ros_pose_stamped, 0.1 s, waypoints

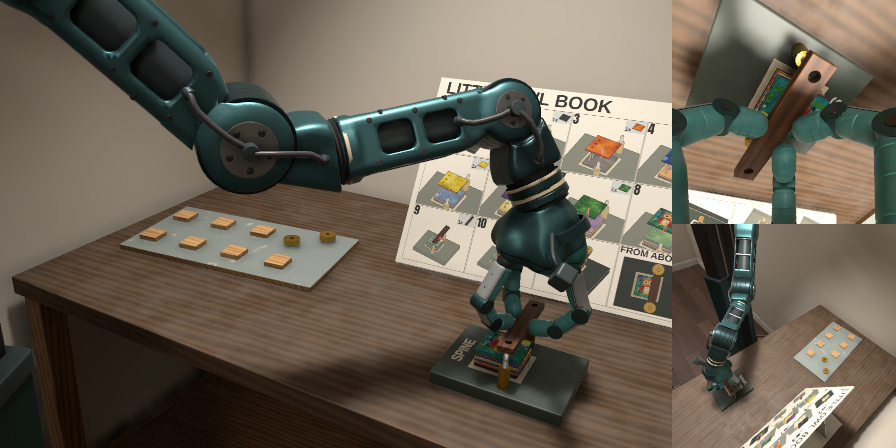R 245 -501 919, 6 11 -99, 41 90 12, 20, tips 0 -22 136, 14 8 135, -14 8 135. Base. Camera -461 -374 1330, 92 10 -39, 12 -99 2
pose: {position: {x: 0.2455, y: -0.5010, z: 0.9186}, orientation: {x: 0.212, y: 0.975, z: 0.058, w: 0.018}}
gripper: {position: 0.0198}
thumb: {thumb_x: 0.0000, thumb_y: -0.0222, thumb_z: 0.1365}
index: {index_x: 0.0141, index_y: 0.0081, index_z: 0.1347}
middle: {middle_x: -0.0140, middle_y: 0.0081, middle_z: 0.1350}
base: {forward: 0.0000, left: 0.0000, turn_left: 0.000}

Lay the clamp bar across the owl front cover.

pose: {position: {x: 0.2461, y: -0.5004, z: 0.9159}, orientation: {x: 0.212, y: 0.975, z: 0.069, w: 0.021}}
gripper: {position: 0.0048}
thumb: {thumb_x: 0.0000, thumb_y: -0.0170, thumb_z: 0.1343}
index: {index_x: 0.0124, index_y: 0.0069, index_z: 0.1334}
middle: {middle_x: -0.0122, middle_y: 0.0068, middle_z: 0.1337}
base: {forward: -0.0001, left: 0.0000, turn_left: 0.000}
